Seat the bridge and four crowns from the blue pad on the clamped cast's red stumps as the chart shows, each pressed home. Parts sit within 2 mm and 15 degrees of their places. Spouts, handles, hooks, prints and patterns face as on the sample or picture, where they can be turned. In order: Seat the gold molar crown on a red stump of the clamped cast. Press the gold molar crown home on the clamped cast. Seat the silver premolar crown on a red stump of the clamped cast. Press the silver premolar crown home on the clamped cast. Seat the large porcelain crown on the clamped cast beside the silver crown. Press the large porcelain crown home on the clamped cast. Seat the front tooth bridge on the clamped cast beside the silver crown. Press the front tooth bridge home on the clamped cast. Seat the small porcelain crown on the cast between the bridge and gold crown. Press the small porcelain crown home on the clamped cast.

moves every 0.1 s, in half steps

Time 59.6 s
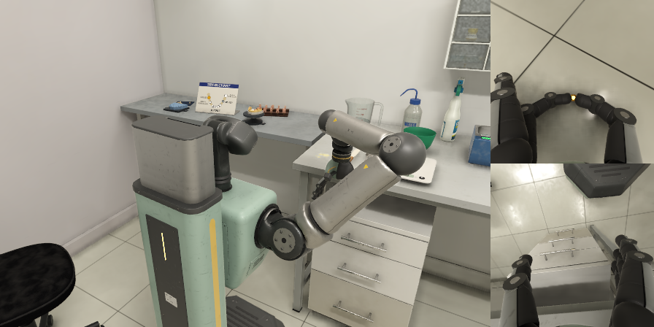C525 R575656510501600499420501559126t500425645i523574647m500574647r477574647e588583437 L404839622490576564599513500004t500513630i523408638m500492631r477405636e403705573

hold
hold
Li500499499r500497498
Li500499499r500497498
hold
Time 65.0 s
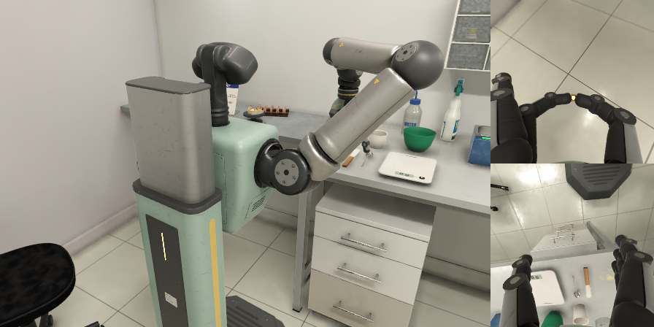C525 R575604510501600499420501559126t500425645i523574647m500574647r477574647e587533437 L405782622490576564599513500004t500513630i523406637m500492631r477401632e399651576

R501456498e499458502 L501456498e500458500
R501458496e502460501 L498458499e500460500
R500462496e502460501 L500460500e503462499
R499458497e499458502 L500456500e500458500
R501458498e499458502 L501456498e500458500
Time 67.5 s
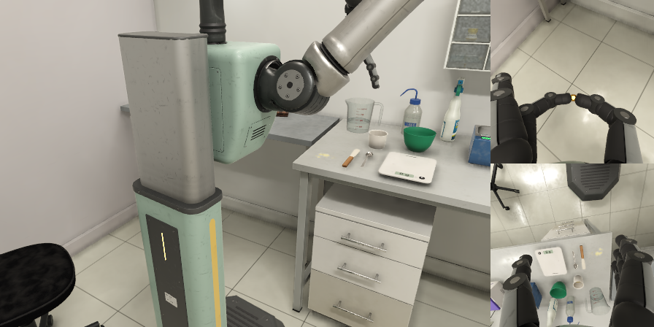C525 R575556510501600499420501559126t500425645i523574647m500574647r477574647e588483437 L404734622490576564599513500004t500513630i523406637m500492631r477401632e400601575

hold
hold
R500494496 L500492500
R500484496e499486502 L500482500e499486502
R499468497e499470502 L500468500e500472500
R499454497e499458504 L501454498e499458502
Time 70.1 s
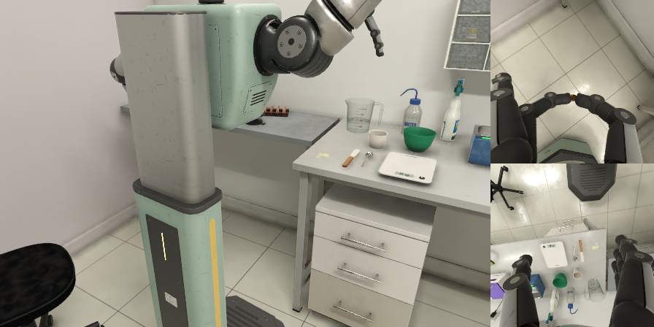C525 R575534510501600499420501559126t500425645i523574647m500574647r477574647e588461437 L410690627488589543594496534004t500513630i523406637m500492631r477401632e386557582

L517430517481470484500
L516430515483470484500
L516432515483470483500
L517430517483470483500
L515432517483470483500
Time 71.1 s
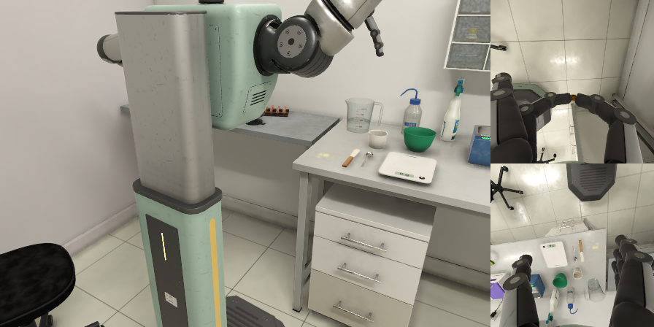C525 R575534510501600499420501559126t500425645i523574647m500574647r477574647e588461437 L419653636505600508558490581004t500513630i523406637m500492631r477401632e378538582

L516432515483470484500
L516432515483470483500
L514434514483472483500
L514432514483470483500
L516432515483470484500
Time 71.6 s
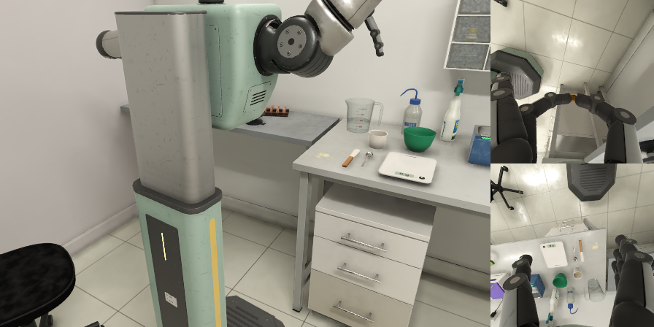C525 R575534510501600499420501559126t500425645i523574647m500574647r477574647e588461437 L423636640520598496532497595004t500513630i523406637m500492631r477401632e378535582

L516432515481472484500
L516434513481472482500
L514436512485472483500
L511446511487476488500
L507464505490484492500
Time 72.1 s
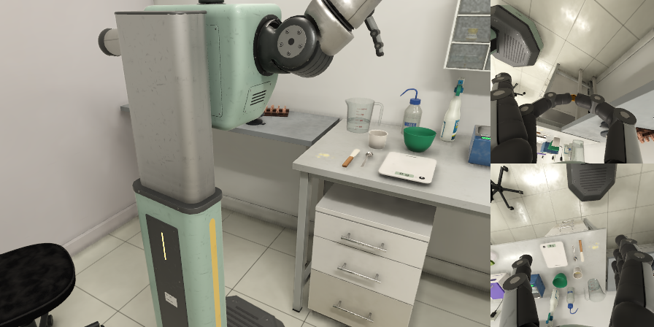C525 R575534510501600499420501559126t500425645i523574647m500574647r477574647e588461436 L427620644535593489509509599004t500513630i523406637m500492631r477401632e379533584

L504480501
L503492499
L501498496500500500500
hold
hold
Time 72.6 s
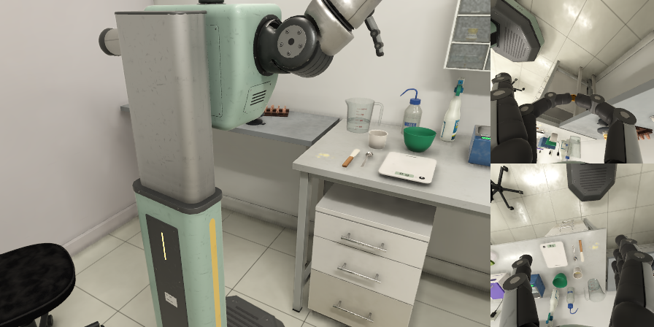C525 R575534510501600499420501559126t500425645i523574647m500574647r477574647e588461436 L427618644537592488507510599004t500513630i523406637m500492631r477401632e380533584

B502503500
L501498498 B505509499
B509516498
B512522498
B515528498
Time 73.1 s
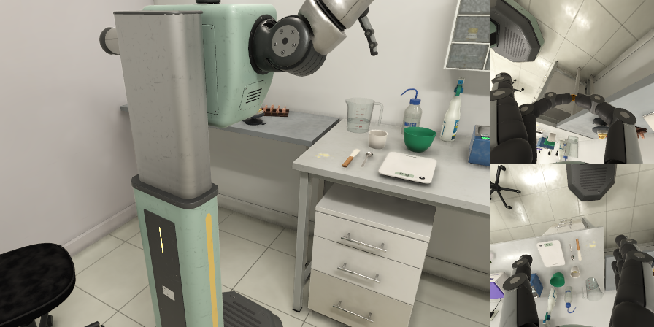C525 R572534517501600499420501560126t500425645i523574647m500574647r477574647e585461442 L425618652536592488507510599004t500513630i523406637m500492631r477401632e378533591

B518533497
B522539496
B524543496
B527549495
B529551495
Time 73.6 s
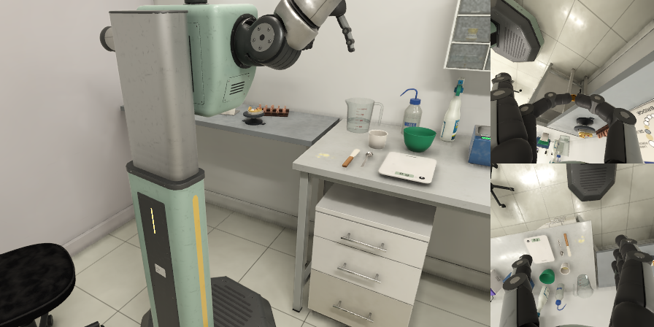C525 R562534540501600499421501561126t500425645i523574647m500574647r477574647e574461463 L416618676536592487509510599004t500513630i523406637m500492631r477401632e369533615

B531555495
B533559495
B534561494
B535562494
B535563494
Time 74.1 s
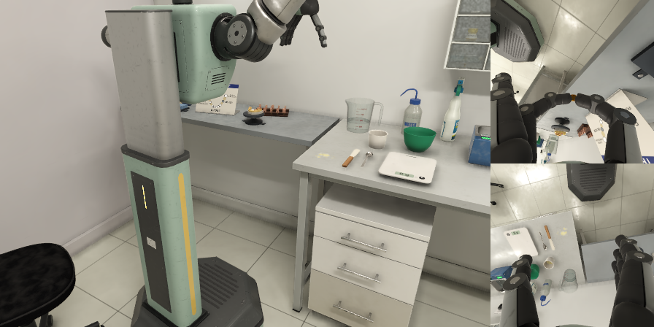C525 R548534572501600499422501563126t500425645i523574647m500574647r477574647e559461494 L405619712536592486511510599004t500513630i523406637m500492631r477401632e357533650

B535563494
B536563494
B536562494
B533559494
B532558494
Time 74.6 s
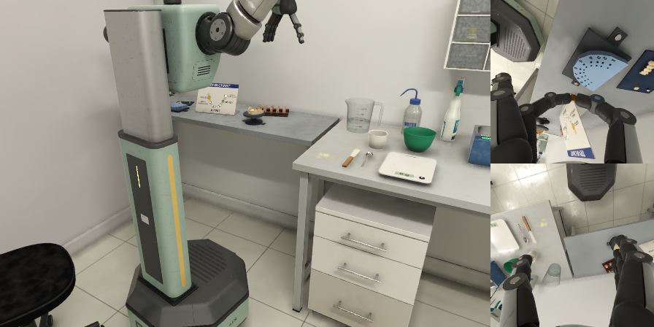C525 R535534606501600498424501564126t500425645i523574647m500574647r477574647e544461527 L395619748536592485513510599004t500513630i523406637m500492631r477401632e346533688

B531556495
B529552495
B527548495
B525544496
B522539497
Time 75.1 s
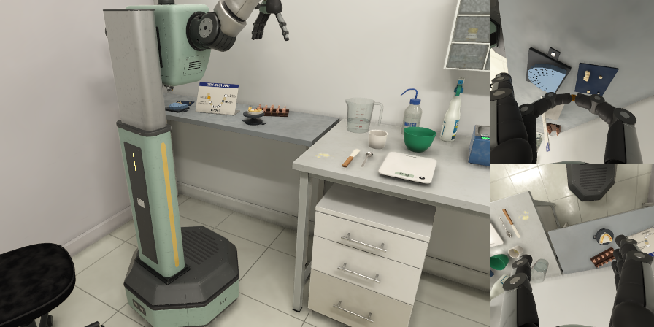C525 R525534632501600499425501566126t500425645i523574647m500574647r477574647e532461555 L388619777535592485515510598004t500513630i523406637m500492631r477401632e337533719

B518533497
B515527497
B512521498
B508515498
B505509499
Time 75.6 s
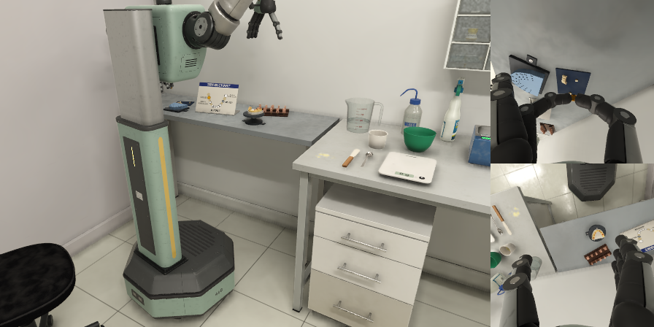C525 R520534644501600499425501566126t500425645i523574647m500574647r477574647e526461568 L385619791535592485516510598004t500513630i523406637m500492631r477401632e332533734

hold
hold
hold
hold
hold
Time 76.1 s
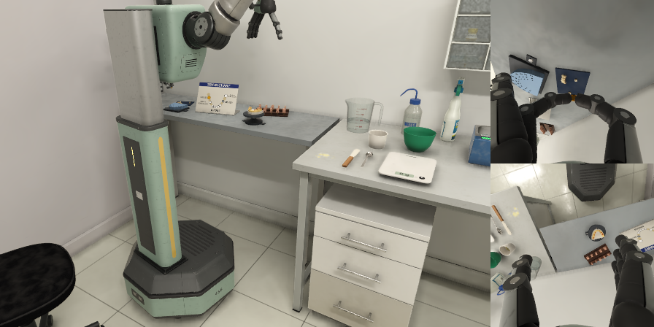C525 R520534644501600499425501566126t500425645i523574647m500574647r477574647e526461569 L385618790535592485516510598004t500513630i523406637m500492631r477401632e332533735

L503512503498502495500
L507524505496502488500
L510534508494504483500
L512542509493506480500
L513548510491506479500
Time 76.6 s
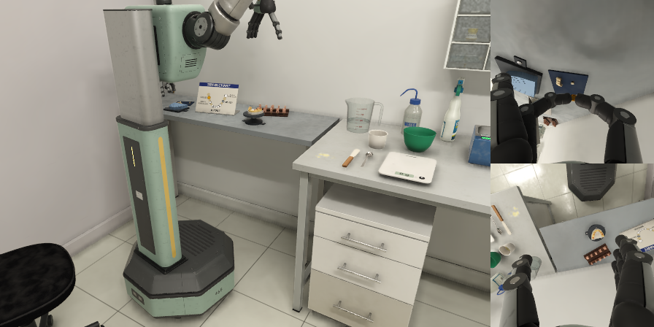C525 R520534644501600499425501566126t500425645i523574647m500574647r477574647e526461570 L387627793547586478521513597004t500513630i523406637m500492631r477401632e339538739

L512548509491504479500e590538534
L510538506493504484500e588526529
L506520507497502490500
L501504503500500494500
L498498499501500498500
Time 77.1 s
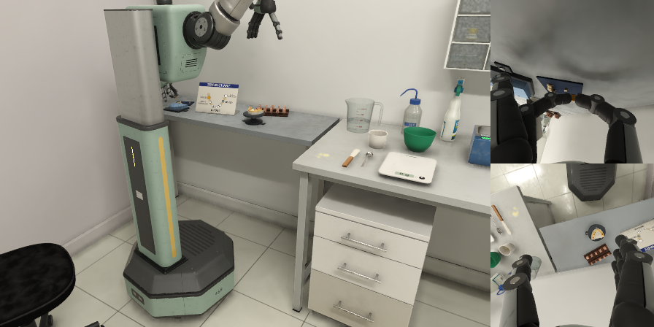C525 R520534644501600499425501566126t500425645i523574647m500574647r477574647e526461569 L389634795556579473525515596004t500513630i523406637m500492631r477401632e357544745

L497498497
hold
hold
hold
hold
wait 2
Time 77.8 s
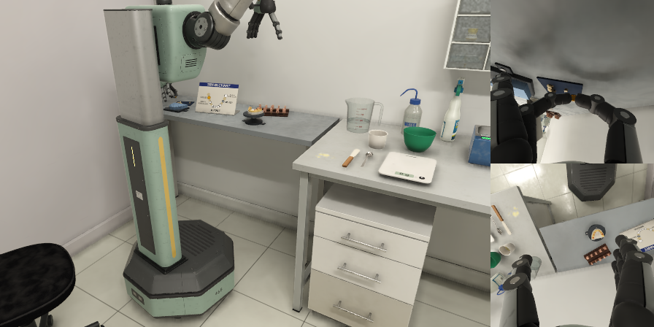C525 R520534644501600499425501566126t500425645i523574647m500574647r477574647e526461569 L389634795555579473525515596004t500513630i523406637m500492631r477401632e357544745

hold
L504504495499500502500
L507512494
L509514495501500503500e501506498
L507512494e494504498
L502510494e502506501
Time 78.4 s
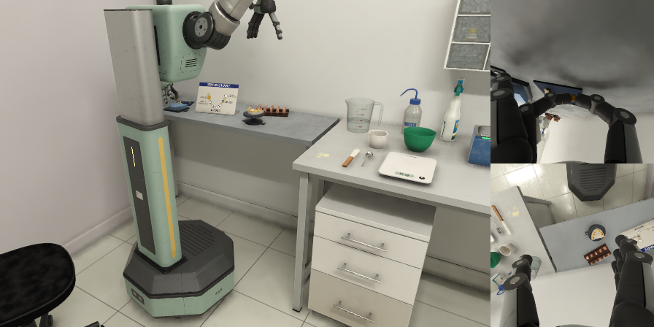C525 R520534644501600499425501566126t500425645i523574647m500574647r477574647e526461569 L390638795554580473525515596004t500513630i523406637m500492631r477401632e358545745

L500510496e510508502
L501506498e510506502
L501502496
L501500496
hold
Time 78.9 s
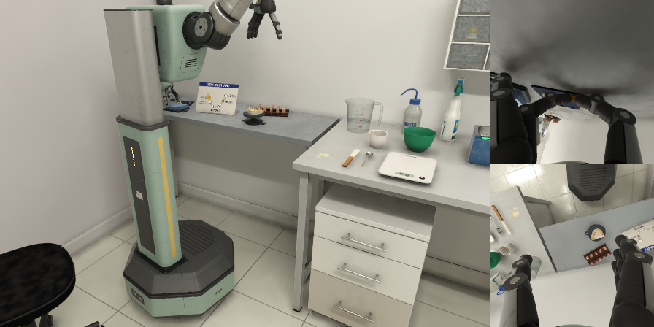C525 R520534644501600499425501566126t500425645i523574647m500574647r477574647e526461569 L390640795554580473525515596004t500513630i523406637m500492631r477401632e358546745

hold
L500498496
hold
hold
hold
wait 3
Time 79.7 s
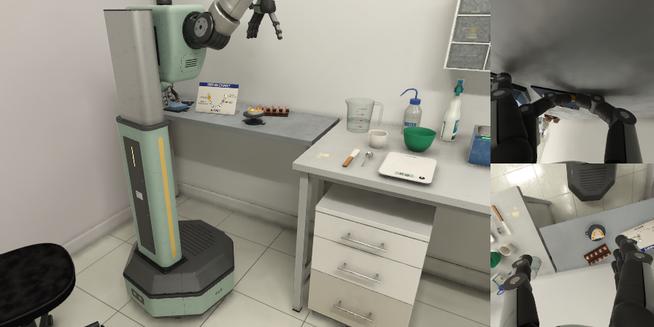C525 R520534644501600499425501566126t500425645i523574647m500574647r477574647e526461569 L390640795554580473525515596004t500513630i523406637m500492631r477401632e358547745

hold
L500496494
L501496492
L500496494
hold
hold
